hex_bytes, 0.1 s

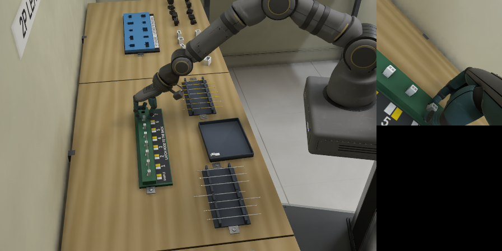R -138 811 1050, -8 100 -2, -100 -8 -6, 9, tips 12 25 105, 13 54 106, 5 38 58. Base. Camera 1647, 0 63 78, 100 0 0

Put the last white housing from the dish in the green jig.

7FD7FC7F6800800800E20800800800800800800800800800800800800
